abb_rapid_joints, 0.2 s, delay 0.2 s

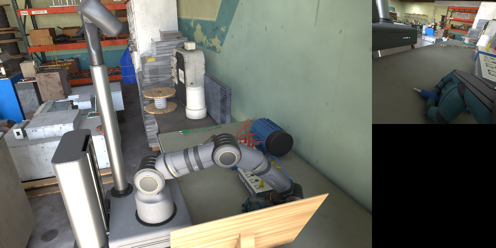R joints 16 64 5 72 18 88 -108, 403 -22 -3, -56 -10 -82, -17 99 0, 2, tips 15 28 89, 16 47 91, 6 36 55. Torso joints 586. Base. Camera 35 -742 764, 19 89 -41, 97 -23 -6
MoveAbsJ [16.2,63.6,5.5,72.5,18.2,88.1,-107.7], vmax, fine, tool0;
g_MoveTo 1.5;
Set_thumb [15.0,27.6,89.3];
Set_index [15.5,47.0,90.6];
Set_middle [5.8,36.4,55.5];
Set_torso [586.2];
Set_base [0.0,0.0,0.0];

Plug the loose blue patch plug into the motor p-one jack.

MoveAbsJ [17.2,56.3,6.2,76.7,20.6,89.8,-104.4], vmax, fine, tool0;
g_MoveTo 0.0;
Set_thumb [15.9,41.6,82.5];
Set_index [18.1,33.8,83.0];
Set_middle [5.8,37.8,52.8];
